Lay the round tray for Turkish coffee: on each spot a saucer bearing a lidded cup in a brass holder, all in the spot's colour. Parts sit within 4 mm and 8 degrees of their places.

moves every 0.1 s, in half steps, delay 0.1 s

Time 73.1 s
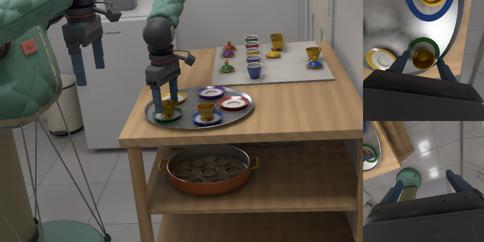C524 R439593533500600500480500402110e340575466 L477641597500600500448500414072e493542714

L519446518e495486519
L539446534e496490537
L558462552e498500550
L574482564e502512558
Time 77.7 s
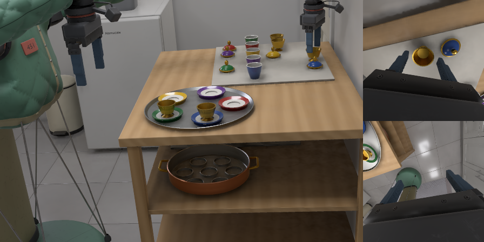C524 R439593533500600500480500402110e339575466 L606639696500600500448500414072e494566755

L497510503
hold
hold
hold
L499498502500500500460
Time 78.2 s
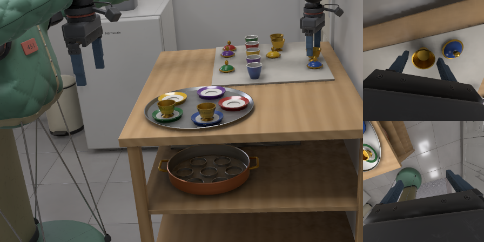C524 R439593533500600500480500402110e339575466 L606641697500600500448500414072e494568756

L499500502500500500460
L497498503500500500460
L497498503500500500490
L496494502500500500490
L494480501500500500490e503498480
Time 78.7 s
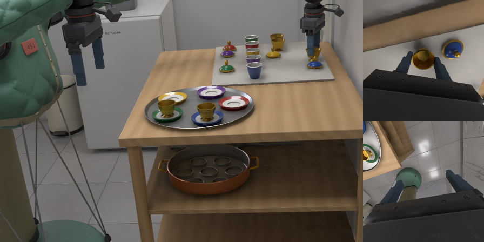C524 R439593533500600500480500402110e339575466 L606641697500600500448500414054e494568755

L491460498e502486481
L476440488e497478495
L455430476e490470510
L432444466e489470517
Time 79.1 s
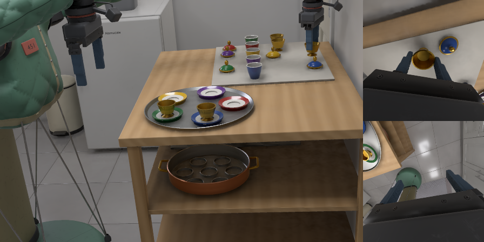C524 R440593533500600500480500402110e339575466 L603634695500600500448500414054e492562757

L417464456e488476521
L411482451e488482521
L411492451e490486515
L409498450e493492512
